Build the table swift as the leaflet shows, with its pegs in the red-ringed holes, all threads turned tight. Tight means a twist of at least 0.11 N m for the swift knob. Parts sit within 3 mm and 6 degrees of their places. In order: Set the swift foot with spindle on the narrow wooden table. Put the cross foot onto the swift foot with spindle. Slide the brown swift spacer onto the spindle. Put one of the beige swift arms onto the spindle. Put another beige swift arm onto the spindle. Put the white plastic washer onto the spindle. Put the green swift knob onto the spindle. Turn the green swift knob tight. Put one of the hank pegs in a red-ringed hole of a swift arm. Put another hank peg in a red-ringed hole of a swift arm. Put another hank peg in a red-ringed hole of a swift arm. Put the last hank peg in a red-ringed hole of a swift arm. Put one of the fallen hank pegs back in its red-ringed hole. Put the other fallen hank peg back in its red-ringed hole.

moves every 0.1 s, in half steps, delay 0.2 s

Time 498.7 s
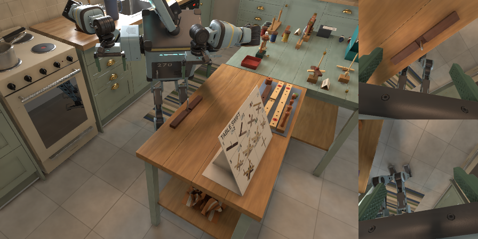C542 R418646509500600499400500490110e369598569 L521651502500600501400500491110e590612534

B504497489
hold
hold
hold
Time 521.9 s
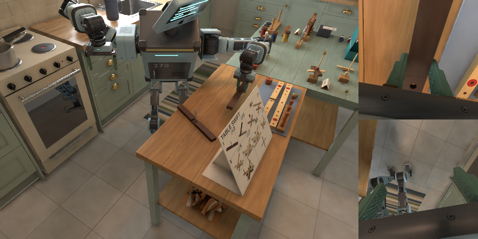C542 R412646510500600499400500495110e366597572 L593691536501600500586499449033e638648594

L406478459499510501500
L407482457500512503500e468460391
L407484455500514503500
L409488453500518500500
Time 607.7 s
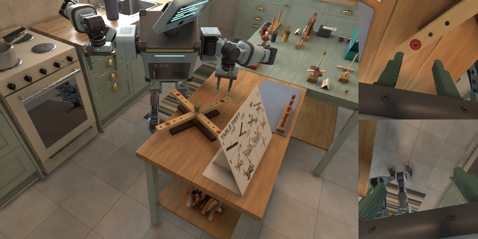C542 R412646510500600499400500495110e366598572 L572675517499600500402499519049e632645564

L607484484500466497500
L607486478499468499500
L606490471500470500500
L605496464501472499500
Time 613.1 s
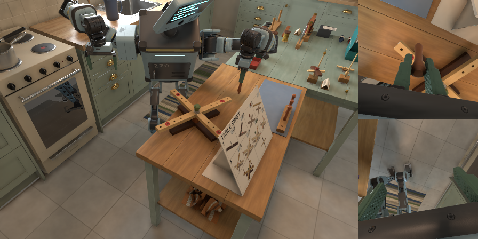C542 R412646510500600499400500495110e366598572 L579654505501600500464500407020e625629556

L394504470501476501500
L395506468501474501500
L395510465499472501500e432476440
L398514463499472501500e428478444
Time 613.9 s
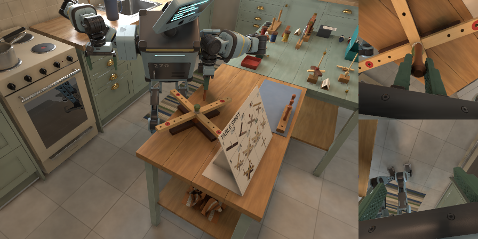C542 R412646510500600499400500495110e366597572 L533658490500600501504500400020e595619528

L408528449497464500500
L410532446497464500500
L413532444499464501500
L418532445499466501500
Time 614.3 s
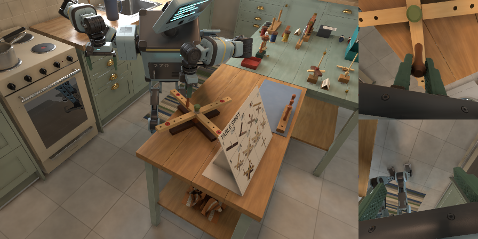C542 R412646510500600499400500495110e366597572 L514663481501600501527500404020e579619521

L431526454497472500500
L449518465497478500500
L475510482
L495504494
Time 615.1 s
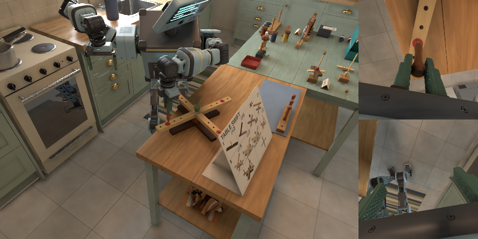C542 R412646510500600499400500495110e366597572 L493671468501600500554500416020e553624515

L493516498499500501500
L494520500
L500516500
L500516500
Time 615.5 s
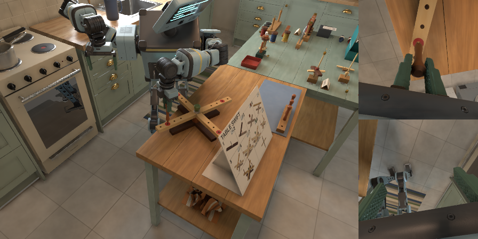C542 R412646510500600499400500495110e366597572 L492673467500600500554500416020e553626515

L500514500
L500508500
hold
hold
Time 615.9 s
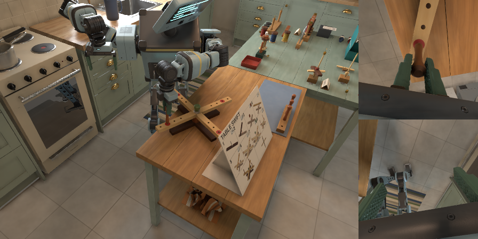C542 R412646510500600499400500495110e366597572 L492676467500600500554500416020e553627514

L500508500
L500516500
L500514500
L500506500501500501520
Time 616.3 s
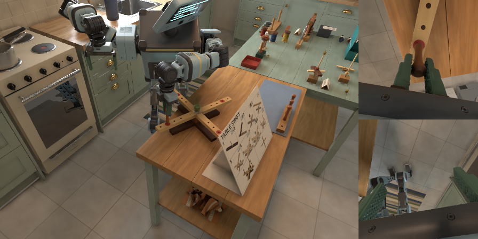C542 R412646510500600499400500495110e366597572 L492678467500600500554500416020e553628514

hold
L500500500500500500500
hold
hold
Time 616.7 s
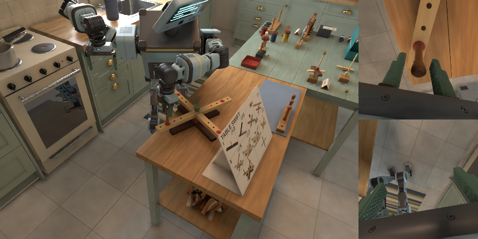C542 R412646510500600499400500495110e366597572 L492679467500600500555500416040e554628514

hold
hold
hold
L501472501e497480506
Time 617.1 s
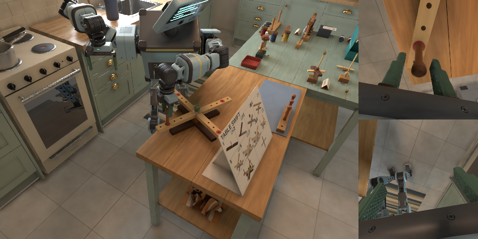C542 R412646510500600499400500495110e366597572 L492679467500600500554500416040e554628514

L510450505
L541460525500502500500
L576484545500504500500
L591494552500506500500
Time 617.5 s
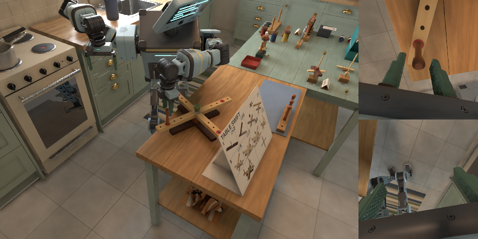C542 R412646510500600499400500495110e366598572 L496672470500600500554500416040e558624516

L594498555501506499500
L591500555501506499500
L591500555501506501500e601496540
L592500557501506501500e597496547
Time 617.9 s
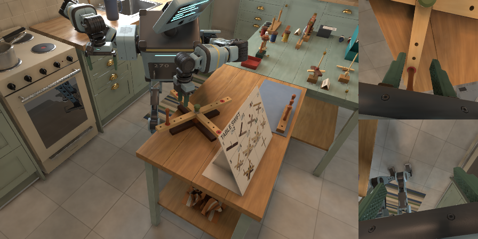C542 R412646510500600499400500495110e366598572 L516671481500600499550499413040e582622521

L595500557
L592500557501504499500
L591500555501506499500
L592500554501506499500
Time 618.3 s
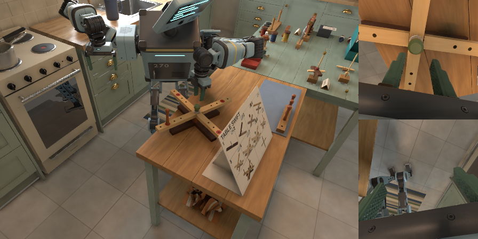C542 R412646510500600499400500495110e366598572 L536671493500600500547500412040e603623532

L594500555501506499500
L592500557501506499500e573518580
L591500555500506500500e567520585
L592500554501506499500
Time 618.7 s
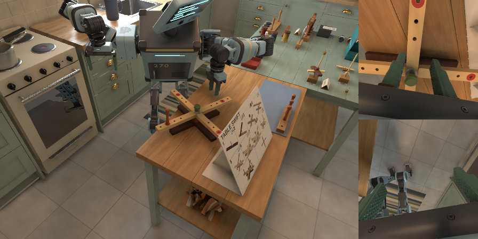C542 R412646510500600499400500495110e366598572 L556671505500600500543500410040e620627548

L592500551501506499500
L597502544
L599502537501504499500
L602504526501504499500
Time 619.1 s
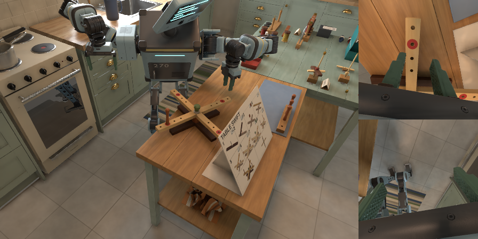C542 R412646510500600499400500495110e366598572 L577671516500600499539500408040e632635567

L604506516501504499500
L605508502501504499500
L604510489
L603512476500502500500
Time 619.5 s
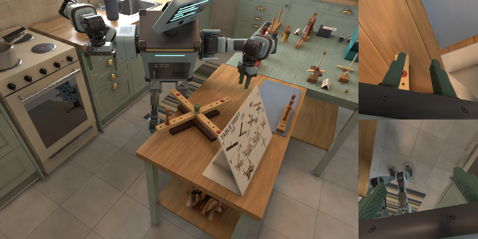C542 R412646510500600499400500495110e366598572 L599672520500600500536500407040e637642583

L602512467
L597512455500502497500
L592514446e494490476
L588514442e493486466
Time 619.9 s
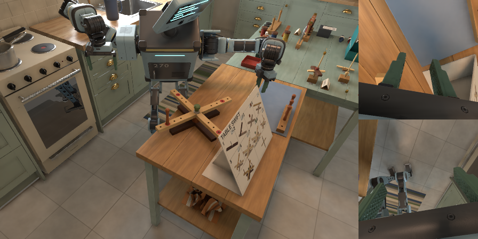C542 R412646510500600499400500495110e366598572 L621675513499600500535501406040e637645585

L588514439e491484457
L588514439e487482447
L585512442
L569510451
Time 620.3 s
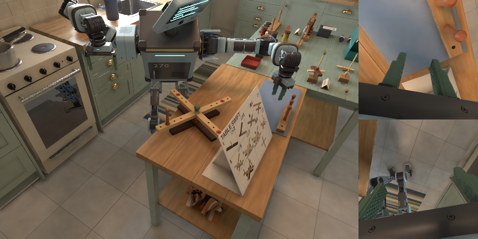C542 R412646510500600499400500495110e366598572 L638678503499600501535501406040e636642579

L550508463
L525504477
hold
L500498497
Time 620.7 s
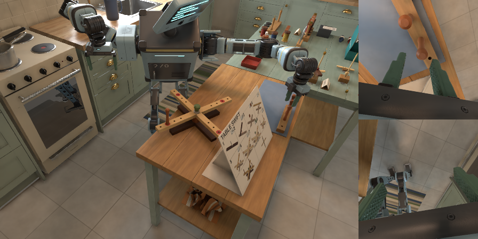C542 R412646510500600499400500495110e366598572 L652680493499600500535500406040e632639567

hold
L499502499
L500516497
L501528499
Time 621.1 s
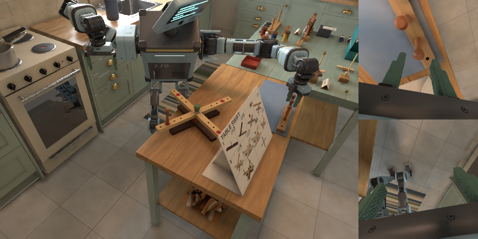C542 R412646510500600499400500495110e366598572 L652680493500600500535500406040e632639567

L503536500
L501538501500502500500
L500536500
L500530500500500500500
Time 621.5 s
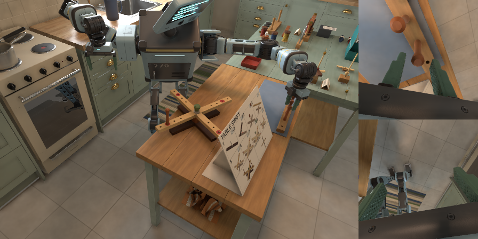C542 R412646510500600499400500495110e366598572 L652687493500600500534500406040e633642567

L500518500
L500506500
hold
L500500500500500500478
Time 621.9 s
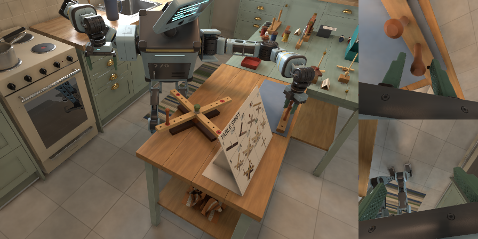C542 R412646510500600499400500495110e366598572 L652691493500600500534500406040e633643568

hold
hold
hold
hold
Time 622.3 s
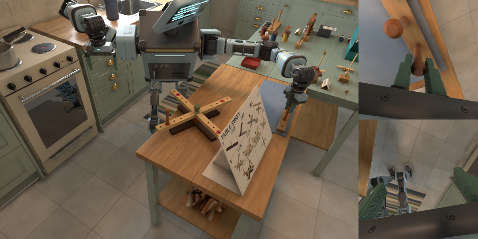C542 R412646510500600499400500495110e366598572 L652691493500600500534500406020e633643568

hold
L500480500
L496462501
L481456509500504500500
L465460521500512500500
L442466537500518500500
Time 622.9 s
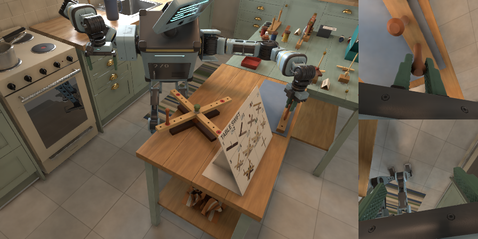C542 R412646510500600499400500495110e366598572 L652686493500600500534500406020e633642568

L421468550500524500500
L411466554501526501500
L410466552501526501500
L408470551501528501500
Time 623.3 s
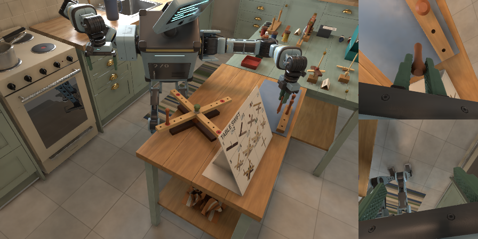C542 R412646510500600499400500495110e366598572 L638679502501600500519499402020e636643578

L404474549501528501500
L400478542501528501500
L398480536501528501500e499490501
L394486529500528503500e496484487
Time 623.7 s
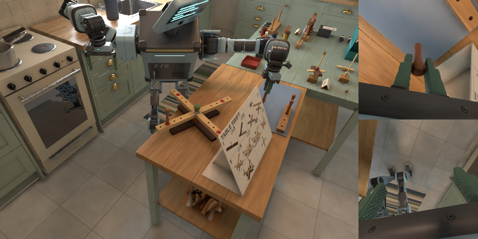C542 R412646510500600499400500495110e366598572 L618672513501600500499500400020e637644583

L391490526500528503500e494480478
L390494519503528503500
L389496515501528501500
L388500510501528501500
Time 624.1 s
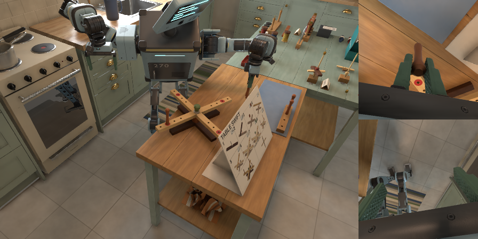C542 R412646510500600499400500495110e366598572 L598670519501600499480499402020e636641581

L388500510501528501500
L388500510501528501500e469460431
L389500509500528503500e459456429
L389502509500526503500e450456424
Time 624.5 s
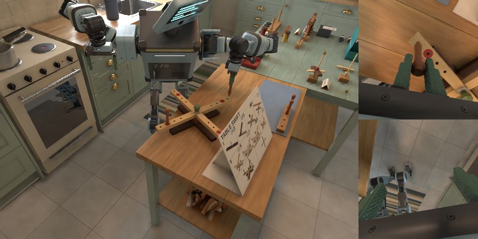C542 R412646510500600499400500495110e366598572 L571669522501600500458500409020e630632564

L388502510503526503500
L388500510501528501500
L388500510501528501500e420464418
L388500510500528503500e414464427
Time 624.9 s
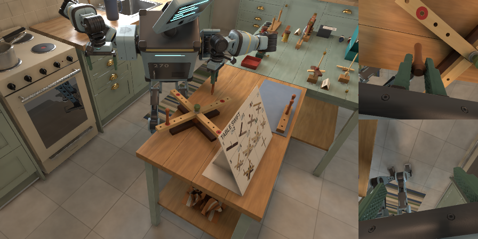C542 R412646510500600499400500495110e366597572 L547669525501600500440501420020e617623547

L389500509500526503500e408470432
L389500509501526501500e400476434
L395500509501526501500e401480444
L413500509500522503500e418486461
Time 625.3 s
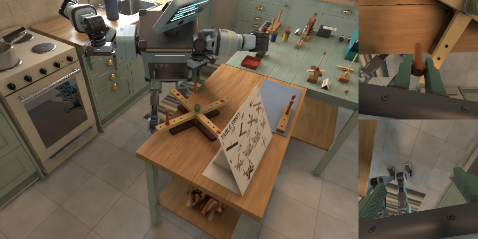C542 R412646510500600499400500495110e366598572 L523669527501600500425501434020e597616531

L437502506499516501500e439492475
L467502503
L490500501
hold
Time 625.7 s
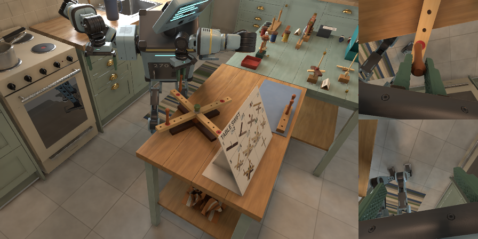C542 R412646510500600499400500495110e366598572 L506670528501600500416501445020e583614525

hold
L500512503
L500522503500502500500
L500522503
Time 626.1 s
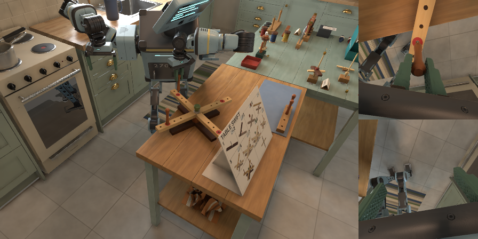C542 R412646510500600499400500495110e366598572 L506670529500600500416500445020e583614525

L500518503
L500516500
L500514500
L500510500
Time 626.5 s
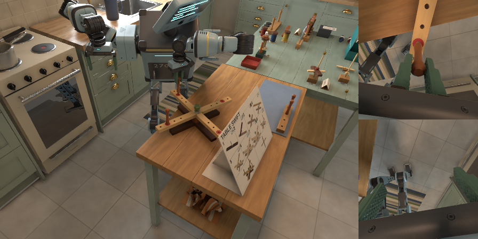C542 R412646510500600499400500495110e366598572 L506674529500600500416500446020e583616524

hold
hold
hold
L500508500
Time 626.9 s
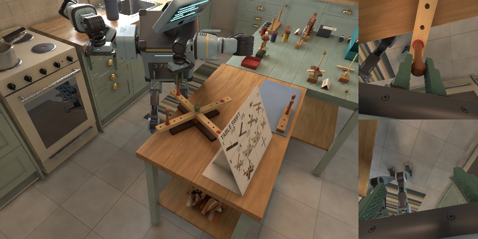C542 R412646510500600499400500495110e366598572 L506676529500600500416500446020e583617523

L500516500
L500512500
L500504500500500500520
hold
hold
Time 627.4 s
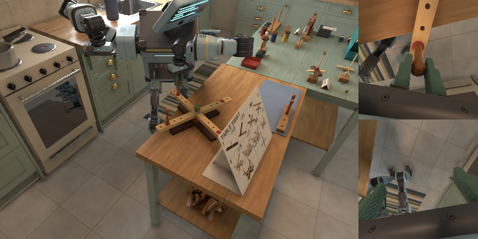C542 R412646510500600499400500495110e366598572 L506678529500600500416500446020e583618523

hold
hold
hold
L500472500
L501442499500496500500e504470516
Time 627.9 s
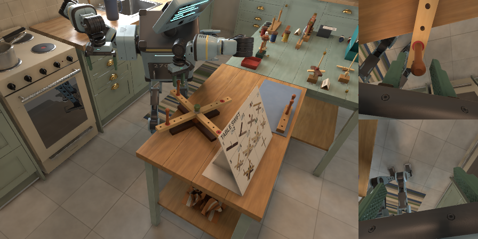C542 R412646510500600499400500495110e366598572 L506678529500600500416500446040e583618523

L509420498500488500500e510458526
L521414497500480500500e524458532
L554440491500476500500e553480538
L587476486500474500500e583506544
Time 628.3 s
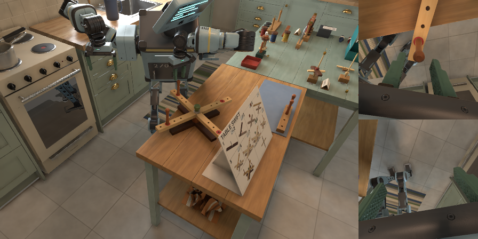C542 R412646510500600499400500495110e366598572 L508663529500600500421500439040e586611528

L604496484501474499500e597524547
L607500484501476499500e592526554
L605502485500476500500
L605500485500476500500
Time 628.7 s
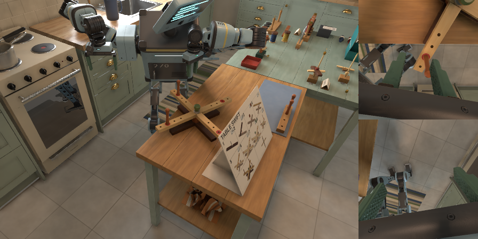C542 R412646510500600499400500495110e366598572 L529660525500600500434500425040e605614538

L605500485500476497500
L606500482500476497500e562532565
L604500484500476500500e555530569
L604500484499476499500
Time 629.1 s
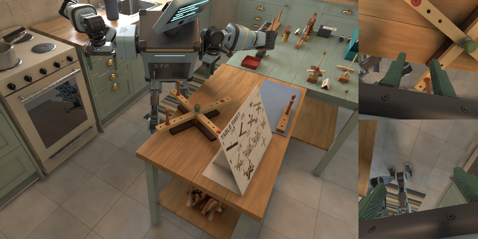C542 R412646510500600499400500495110e366598572 L552660522500600500449500414040e621622552

L607500484500476497500
L606500482501476499500
L606500482500476500500
L604500484499476499500
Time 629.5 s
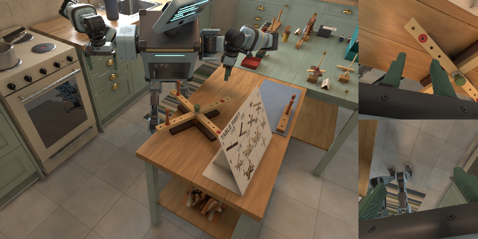C542 R412646510500600499400500495110e366598572 L575660518499600501465500406040e630631566

L605500485500478497500
L604502484500478497500
L606504482499476499500e511514536
L606508482499474499500
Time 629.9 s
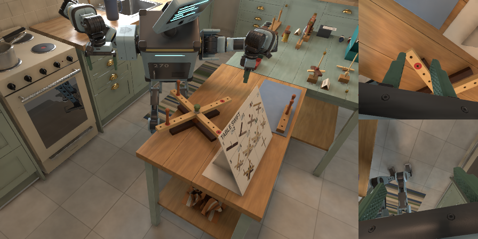C542 R412646510500600499400500495110e366598572 L598660515500600500482500402040e635637575

L604512484500476497500
L603520485500476497500
L601526483499476499500
L600530482499476499500
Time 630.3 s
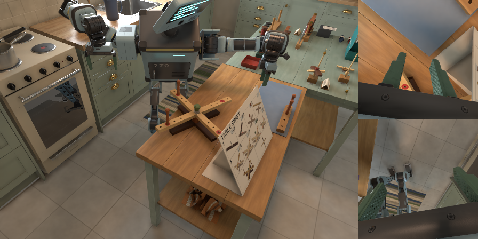C542 R412646510500600499400500495110e366597572 L621663512500600500501500400040e636640580

L598536483500476497500
L597540482500476497500
L594546482499476499500
L589548484499476499500
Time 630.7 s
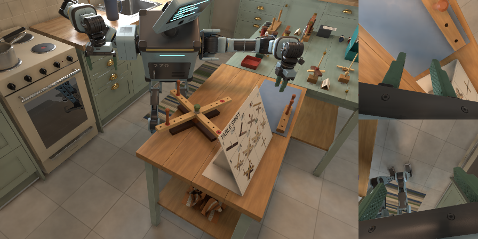C542 R412646510500600499400500495110e366597572 L640669509500600501517501401040e636642581

L571540486499480499500
L552528488499488499500e495494486
L526514493499494499500
L507504496
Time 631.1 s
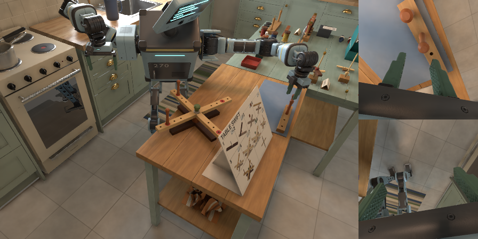C542 R412646510500600499400500495110e366597572 L659679506499600500533501406040e636642577

hold
hold
hold
hold
L500514500
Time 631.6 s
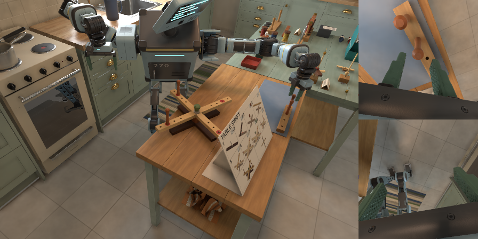C542 R412646510500600499400500495110e366597572 L660680506500600500534500406040e636642577

L501530501
L501540501
L500540500
L500536500
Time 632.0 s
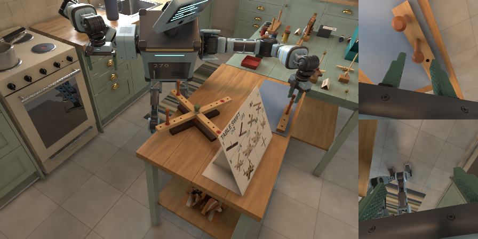C542 R412646510500600499400500495110e366597572 L660684506500600500534500406040e636643578

L500530500
L500520500
hold
hold
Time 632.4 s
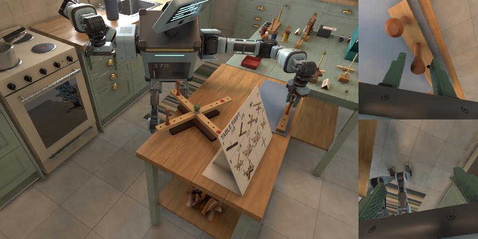C542 R412646510500600499400500495110e366597572 L660692506500600500534500406040e636645579

L499498501500500500478
hold
L500500500
hold
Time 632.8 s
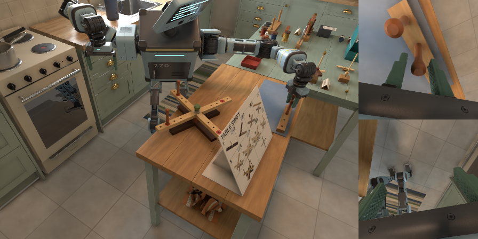C542 R412646510500600499400500495110e366597572 L660691506500600500534500406021e636645579

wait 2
L500482500
L497462500
L479458503500504500500
L457464509500508500500
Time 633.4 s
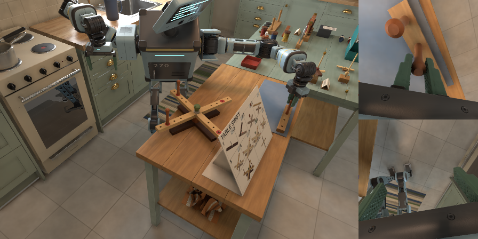C542 R412646510500600499400500495110e366597572 L660689506500600500534500406020e636644579

L430472518500512500500
L407476523500516500500
L395478525500518500500
L393478525501518501500
